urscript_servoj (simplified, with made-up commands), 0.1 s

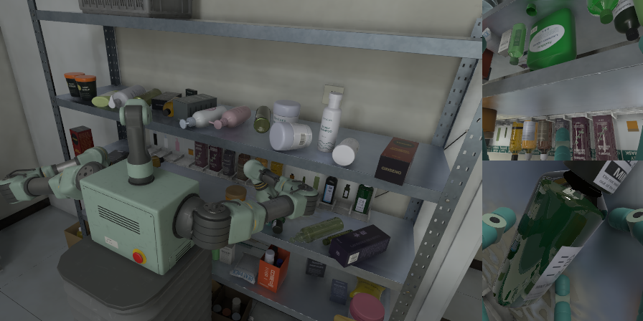R joints 81 29 -88 96 116 -139 11, 542 -228 998, 14 -44 -88, -26 85 -47, 95, tips 0 -56 146, 48 28 146, -48 28 147. L joints -47 66 50 139 102 -83 -34, 326 395 1026, 46 -25 -85, 2 96 -27, 142, tips 0 82 147, 71 -41 147, -71 -41 147. Torso joints 451. Base. Camera -475 -539 1766, 81 39 -44, 46 -89 5
right: servoj([1.4091, 0.5101, -1.5442, 1.6815, 2.0299, -2.4322, 0.1871])
right: rq_move(84)
right: set_thumb([0.000, -0.056, 0.146])
right: set_index([0.048, 0.028, 0.146])
right: set_middle([-0.048, 0.028, 0.147])
left: servoj([-0.8235, 1.1556, 0.8729, 2.4200, 1.7881, -1.4545, -0.5876])
left: rq_move(0)
left: set_thumb([0.000, 0.082, 0.147])
left: set_index([0.071, -0.041, 0.147])
left: set_middle([-0.071, -0.041, 0.147])
set_torso([0.451])
set_base([0.000, 0.000, 0.0000])

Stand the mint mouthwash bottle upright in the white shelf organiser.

right: servoj([1.4019, 0.5104, -1.5400, 1.6750, 2.0206, -2.4309, 0.1772])
right: rq_move(82)
right: set_index([0.049, 0.028, 0.147])
left: servoj([-0.8224, 1.1589, 0.8703, 2.4200, 1.7862, -1.4530, -0.5843])
